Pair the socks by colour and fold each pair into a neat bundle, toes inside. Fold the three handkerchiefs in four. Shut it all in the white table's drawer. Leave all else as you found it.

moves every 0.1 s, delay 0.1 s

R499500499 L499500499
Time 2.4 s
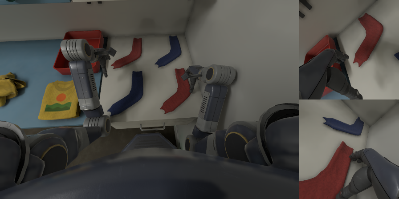C565 R553630338500600500494500600096t515488623i521606624m504606625r487607622l472604602e550630255 L442619356500600500506500400096t515512623i521394624m504394625r487393622l472396602e443623275 E496565

E509496
E533485
E566469
E599454
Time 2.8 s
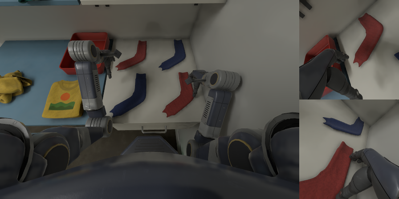C564 R553629333500600500498500600096t515488623i521606624m504606625r487607622l472604602e546628249 L443618355500600500502500400096t515512623i521394624m504394625r487393622l472396602e441621275 E501563

E622443
E632438
E627440
E608449
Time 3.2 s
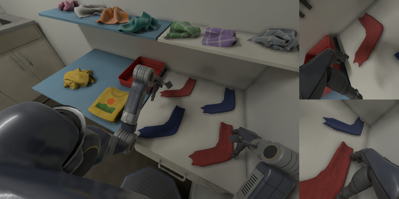C551 R596635291500600500545500589096t515488623i521606624m504606625r487607622l472604602e551635221 L510624363500600500455500411096t515512623i521394624m504394625r487393622l472396602e470628293 E531549

E577464
hold
hold
hold
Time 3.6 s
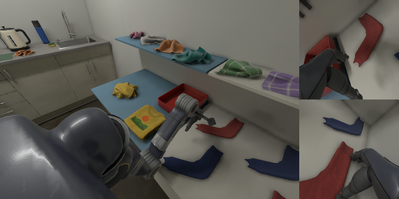C541 R612639247500600500575500566096t515488623i521606624m504606625r487607622l472604602e544638199 L558628346500600500425500434096t515512623i521394624m504394625r487393622l472396602e495632296 E549540

hold
hold
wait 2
E493500
E473499
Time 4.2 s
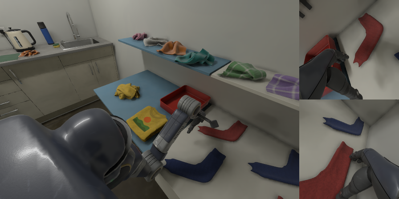C540 R612639245500600500577500564096t515488623i521606624m504606625r487607622l472604602e543639198 L561628344500600500423500436096t515512623i521394624m504394625r487393622l472396602e497632296 E550540

E442498
E409497
E383496
E369495
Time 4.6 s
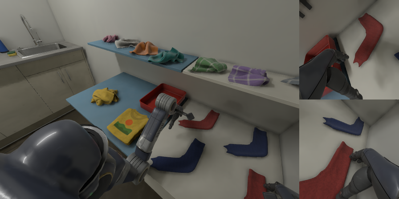C539 R608637271500600500562500578096t515488623i521606624m504606625r487607622l472604602e550636211 L537626357500600500438500422096t515512623i521394624m504394625r487393622l472396602e484630297 E535539

E371495
E388496
E418497
E453498
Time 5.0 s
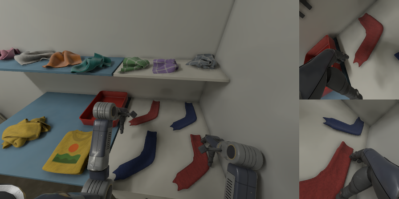C539 R571641319500600500511500599096t515488623i521606624m504606625r487607622l472604602e553640237 L464630355500600500489500401096t515512623i521394624m504394625r487393622l472396602e451633276 E504538

hold
hold
hold
hold
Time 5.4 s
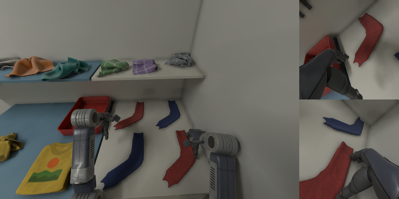C538 R552639324500600500497500600096t515488623i521606624m504606625r487607622l472604602e546638241 L441628345500600500503500400096t515512623i521394624m504394625r487393622l472396602e440631264 E497538

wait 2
R499499499
R499496499e500496503 L499501499e501497499
R499491499e500491502 Le501494495
R499487499e500487502 Le501490492
R500485499e500484502 Le501489491
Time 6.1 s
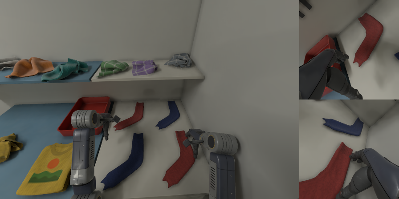C538 R551638324500600500496500600096t515488623i521606624m504606625r487607622l472604602e546637241 L441629345500600500504500400096t515512623i521394624m504394625r487393622l472396602e440631263 E497538

R500484499e500483502 Le501488490
R499484499e500484502 Le501488491
R499487499e500487502 L499500499e501489493
R499491499e500491502 Le500492496
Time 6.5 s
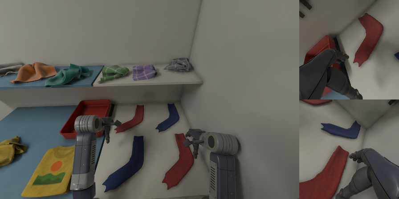C538 R556639331500600500494500600096t515488623i521606624m504606625r487607622l472604602e552638248 L445637348500600500506500400096t515512623i521394624m504394625r487393622l472396602e446634262 E497538

R499496499e500496502
hold
hold
R499499499
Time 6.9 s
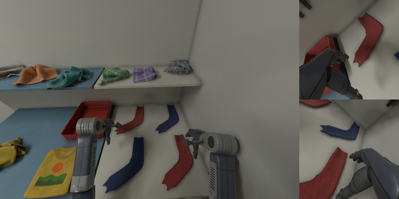C538 R553640331500600500495500600096t515488623i521606624m504606625r487607622l472604602e549639247 L442640350500600500505500400096t515512623i521394624m504394625r487393622l472396602e443636261 E497538

hold
hold
L501499499 B500501500
L503500499 B500503500
L504500499 B501505500
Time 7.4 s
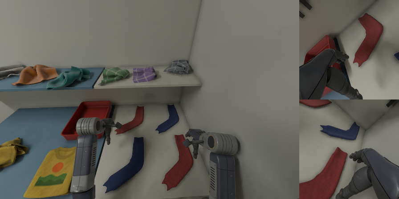C538 R553639331500600500494500600096t515488623i521606624m504606625r487607622l472604602e550639247 L443640348500600500506500400096t515512623i521394624m504394625r487393622l472396602e444635260 E497538

L505500498 B501507500
L508500498 B501508500
L510500498 B501510500
L511500498 B501512500
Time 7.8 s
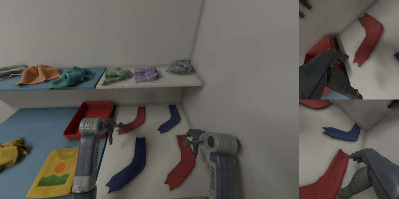C539 R553636327500600500495500600096t515488623i521606624m504606625r487607622l472604602e549635243 L446636345500600500505500400096t515512623i521394624m504394625r487393622l472396602e444632257 E497538

L512500499 B501513500
L513500498 B501514500
L515500498 B502515500
L515500498 B502515500
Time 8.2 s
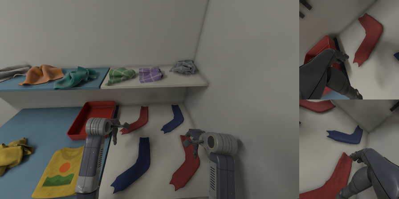C538 R551642329500600500495500600096t515488623i521606624m504606625r487607622l472604602e548641246 L451642348500600500505500400096t515512623i521394624m504394625r487393622l472396602e443638260 E497538

L515500499 B502515500
L515500498 B501515500
L514500498 B501515500
L513500498 B501514500
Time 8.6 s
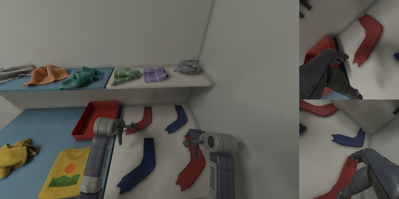C538 R555640332500600500496500600096t515488623i521606624m504606625r487607622l472604602e550639248 L461640350500600500504500400096t515512623i521394624m504394625r487393622l472396602e447636263 E497538

L512500498 B501513500
L511500499 B501512500
L510500499 B501510500
L507500498 B501508500
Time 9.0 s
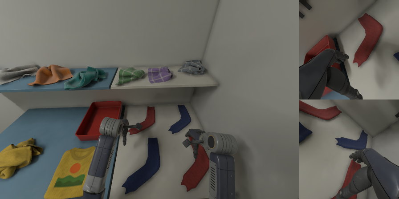C539 R553640329500600500496500600096t515488623i521606624m504606625r487607622l472604602e549639245 L465640347500600500504500400096t515512623i521394624m504394625r487393622l472396602e447635261 E497538

L506500498 B501507500
L504499499 B501505500
L501500499
L500500499
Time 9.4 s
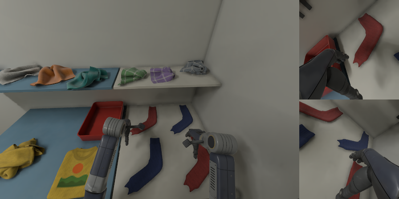C538 R553640331500600500494500600096t515488623i521606624m504606625r487607622l472604602e549640247 L467640348500600500506500400096t515512623i521394624m504394625r487393622l472396602e448636262 E497538

hold
hold
hold
hold
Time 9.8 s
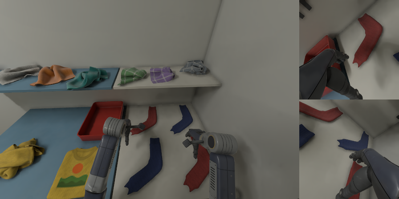C538 R553640331500600500495500600096t515488623i521606624m504606625r487607622l472604602e549640247 L467640348500600500506500400096t515512623i521394624m504394625r487393622l472396602e448636262 E497538

L499500499 E496506
E487526
E476547
E472557
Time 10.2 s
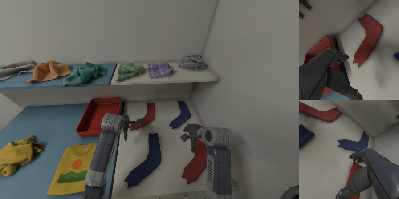C540 R555637333500600500493500600096t515488623i521606624m504606625r487607622l472604602e553636250 L470637349500600500507500400096t515512623i521394624m504394625r487393622l472396602e451632263 E495541

E478544
hold
hold
hold
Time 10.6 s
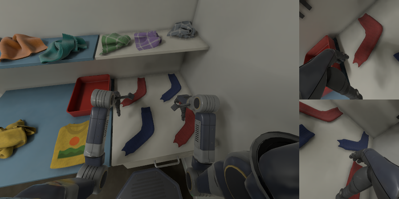C551 R541632338500600500485500599096t515488623i521606624m504606625r487607622l472604602e546632255 L454633346500600500516500401096t515512623i521394624m504394625r487393622l472396602e443628259 E490551

hold
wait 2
R494500503t500502501i500498501m500498500r500498500l500498501 L500500500500502500500t500498501i500502501m500502500r500503500l500502501
R488501508t500510501i500490501m500489500r500489500l500492504 L500500501500505500500t500490501i500510501m500511500r500511500l500508504
R482502513501500500500t500511501i500489501m500488500r500488500l500492504 L499500503501507500500t500489501i500511501m500512500r500512500l500508504
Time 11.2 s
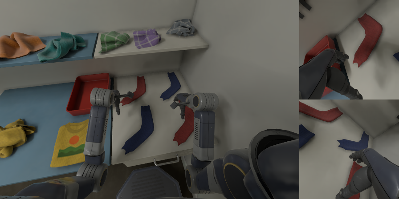C552 R540634337500600500482500598096t515488623i521605624m504606625r487606622l472604603e547633253 L454634342500600500516500401096t515512623i521395624m504394625r487394622l472396603e445629255 E490552

R478502517t500513500i500488500m500488500r500489500 L500500504501508500500t500487500i500512500m500512500r500512500
R476503519501500500500t500512500i500489500m500488500r500488500l501495503 L501500505500509500500t500488500i500511500m500512500r500512500l501505503
R474503521t500513500i500488500m500488500r500488500l501488503 L501501505500511499500t500487500i500512500m500512500r500512500l501512503
R474503522502500500500t500507500i500489500m500489500r500488500l501491503 L501501505501511499500t500493500i500511500m500511500r500511500l501509503
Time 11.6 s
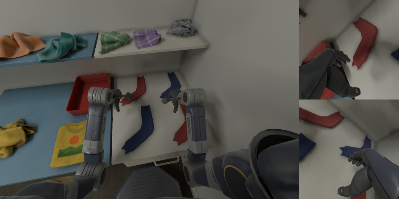C552 R531635344500600500482499598072t515504624i521590625m504591625r488591622l472596607e546632259 L455634345499600500504500400072t515496624i521410625m504409625r488409622l472404607e444628256 E490552

R474502522t500506500i500496500m500495500r500495500l500492501 L501501505501511500500t500494500i500504500m500505500r500505500l500508501
R474502522t500501500m500500499r500497500l499499499 L501501506501511500500t499500500m499500500r500503500l499501499
R474503522502500500500t500511499i500496499m500498499l499499498 L501502506500510500500t500489499i500505499m500502499l499501498
R475503522t500502500i500498500m500498500l499506498 L501501506500510500500t500498500i500502500m500502500l499494498
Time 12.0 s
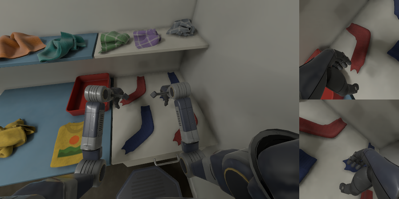C552 R520636355500600502482498598055t515512624i521581626m504581625r488581622l474581611e543631267 L456635348500600501487501401055t515488624i521419626m504419625r488419622l474419611e443628258 E490552

R475502522t500509499i500494499m500497500l499500498 L502501506501511500500t501491500i500505500m500504500l499500498
R475502522502500501500t500497501i500501501m500499501l499500499 L502502506501511499500t500503500i500499500m500501500l499500499
R475503523t500497500i500501500 L502502506501511499500i500499500
R475503523 L502502506500510500500t500504500m500499500
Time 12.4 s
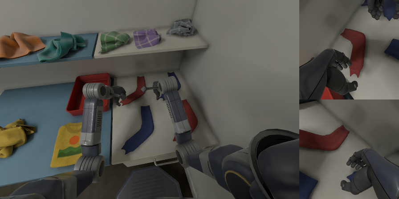C552 R510638364500600503482497598045t515518624i521577625m504579625r488580622l472583610e539628275 L456635350500600501473501404045t515482624i521423625m504421625r488420622l472417610e442626261 E490552

R476502523501500500500t500498500 L502502506500510500500
R476502523 L502502507501512500500
R476502523 L502503507501512500500
R477502524 L503504507500512500500
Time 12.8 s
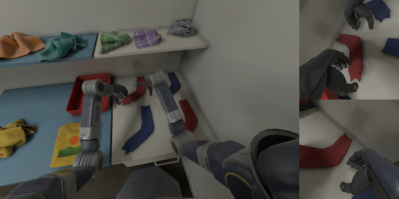C552 R498639376499600504482496598050t515514624i521579625m504579626r488580622l472582609e535622284 L458637354500600502455502411050t515486624i521421625m504421625r488420622l472418609e441624264 E490552

R477502524501500500500 L503504507500513500500
R477502524 L503505508500513499500
R477502524 L503506508500512499500
R478501523 L503505507500511500500
